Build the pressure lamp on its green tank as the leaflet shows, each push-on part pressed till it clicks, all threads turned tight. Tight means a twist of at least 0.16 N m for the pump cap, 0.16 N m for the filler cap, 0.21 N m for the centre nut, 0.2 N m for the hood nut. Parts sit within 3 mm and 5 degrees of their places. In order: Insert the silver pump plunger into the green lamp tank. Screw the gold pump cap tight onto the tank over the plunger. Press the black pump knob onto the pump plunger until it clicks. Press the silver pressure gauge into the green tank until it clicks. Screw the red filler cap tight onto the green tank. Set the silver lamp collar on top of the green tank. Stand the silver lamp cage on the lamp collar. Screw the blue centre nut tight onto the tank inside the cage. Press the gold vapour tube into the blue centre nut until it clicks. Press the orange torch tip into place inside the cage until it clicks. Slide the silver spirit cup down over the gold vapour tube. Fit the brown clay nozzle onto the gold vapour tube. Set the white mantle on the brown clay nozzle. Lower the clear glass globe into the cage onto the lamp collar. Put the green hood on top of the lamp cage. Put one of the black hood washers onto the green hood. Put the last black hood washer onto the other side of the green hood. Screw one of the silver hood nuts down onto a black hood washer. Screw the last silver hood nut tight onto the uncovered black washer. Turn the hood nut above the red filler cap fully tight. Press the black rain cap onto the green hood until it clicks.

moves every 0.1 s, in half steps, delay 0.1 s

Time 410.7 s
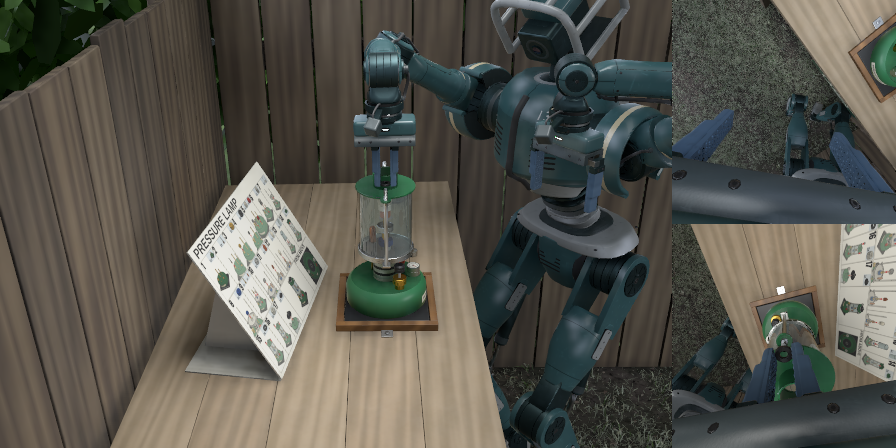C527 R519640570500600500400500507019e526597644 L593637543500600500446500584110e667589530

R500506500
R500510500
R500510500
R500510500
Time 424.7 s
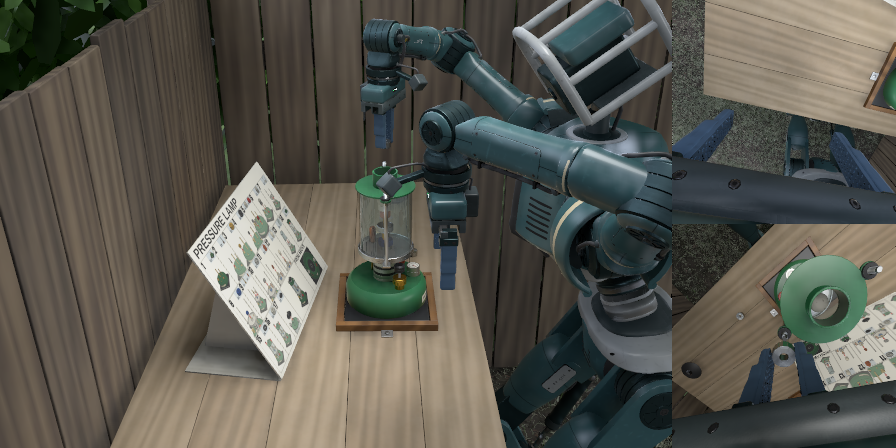C527 R520634604499600501452501412025e562600663 L535637488500600500506500600110e588589435

R500528500497500500500
Re505498504
R500500500500500500500
hold
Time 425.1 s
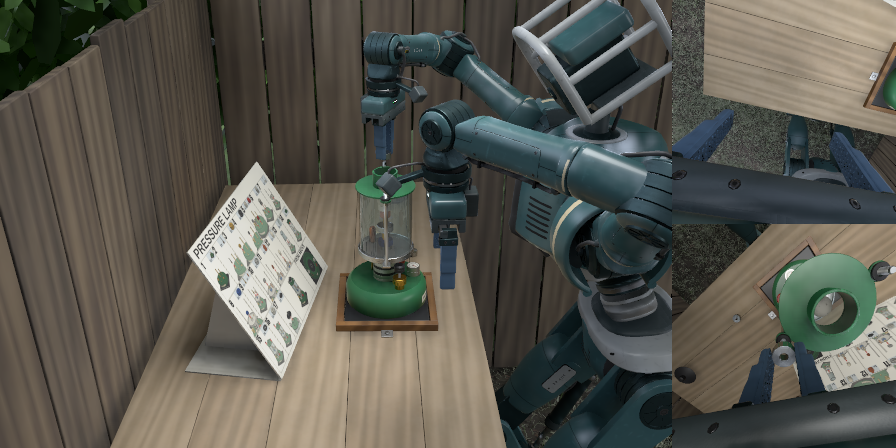C527 R520638604499600500452500412025e562603664 L535637488500600500506500600110e588589435

hold
R499502502
R499506502
R500508500
R500510500
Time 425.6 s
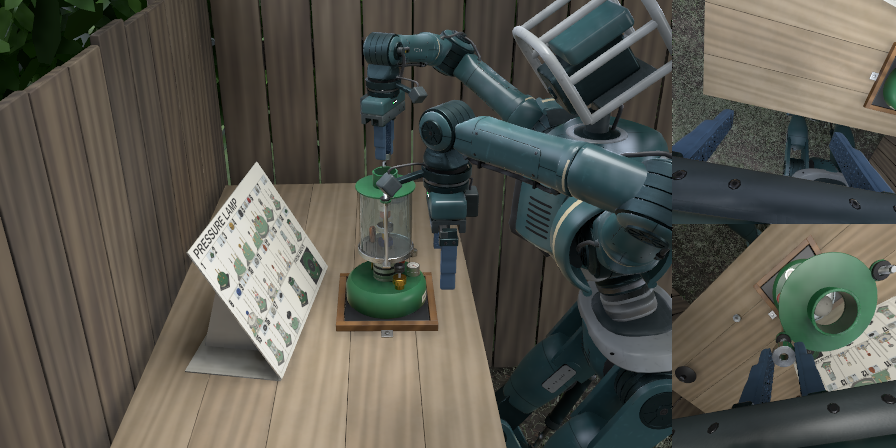C527 R520639604499600500452500412025e562602664 L535637488500600500506500600110e588589435

R500510500
R500508500
R500508500
R500510500
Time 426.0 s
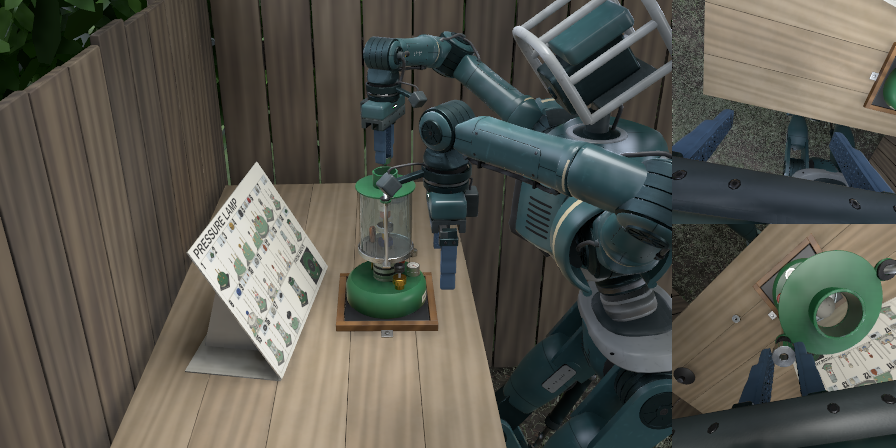C527 R520641604499600500452500412025e562603665 L535637488500600500506500600110e588589435

R500510500
R500510500
R500508500
R500508500
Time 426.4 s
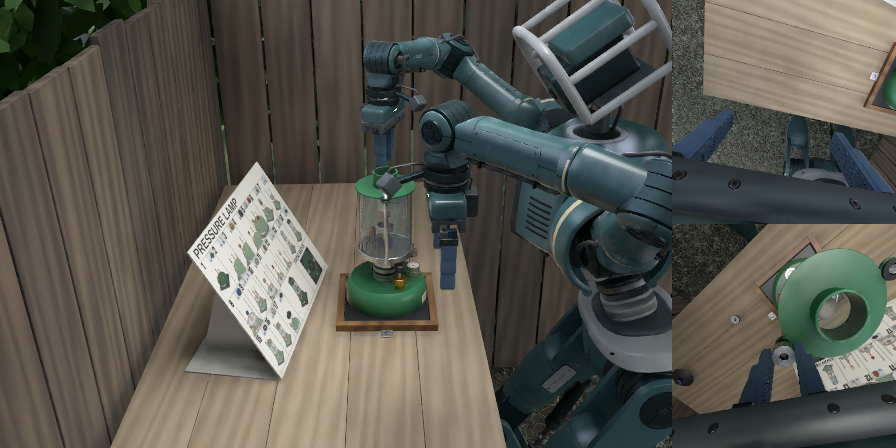C527 R520643604499600500452500412025e561604665 L535637488500600500506500600110e588589435

hold
hold
R500500500
hold
R500500500500508500506
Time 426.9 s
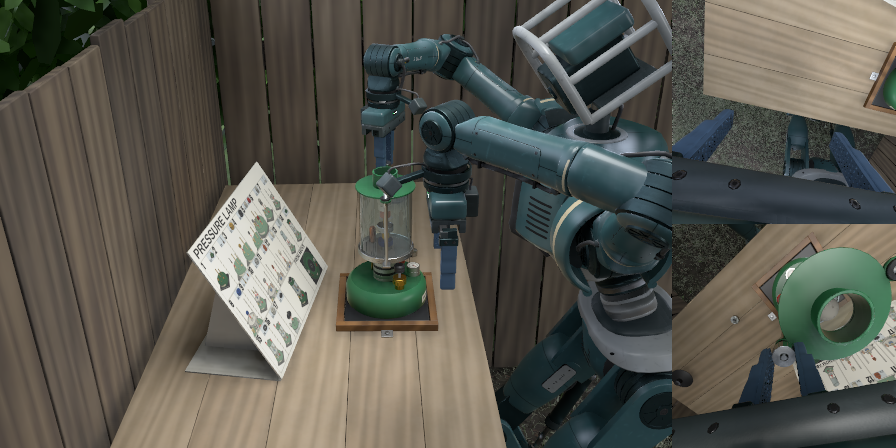C527 R520644604499600500452500412025e561605665 L535637488500600500506500600110e588589435

R500500500500544500500
R500500500500582500500e508484496
R500500500500602500500
R500500500500604500500
